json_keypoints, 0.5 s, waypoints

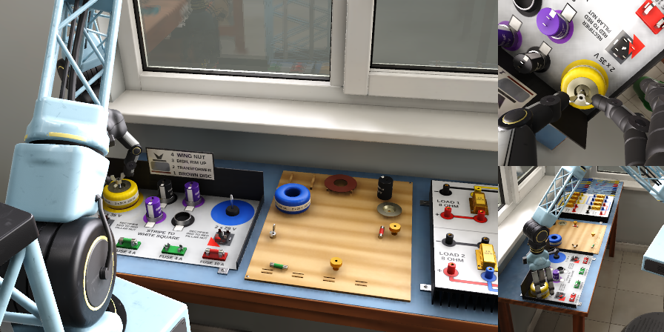R 600 411 81, 9 -7 -99, -80 59 -11, 32, tips 0 -29 175, 30 95 176, 0 26 178, -30 95 176. Base. Camera -294 -512 841, 73 44 -52, 49 -87 -4
{"arm": {"points": [588.9, 419.4, 200.6, 620.4, 395.4, 84.4, 579.0, 426.3, 78.5], "thumb": [0.0, -29.5, 175.5], "index": [30.3, 94.8, 175.7], "middle": [0.0, 25.8, 177.7], "ring": [-30.3, 94.9, 176.4]}, "base": [0.0, 0.0, 0.000]}

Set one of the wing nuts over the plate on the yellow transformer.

{"arm": {"points": [589.7, 419.3, 186.2, 615.3, 399.6, 69.1, 585.6, 421.7, 64.8], "thumb": [0.0, -17.9, 171.9], "index": [30.3, 95.8, 175.7], "middle": [0.0, 8.8, 171.9], "ring": [-30.3, 94.9, 175.6]}, "base": [-0.3, 0.0, 0.000]}
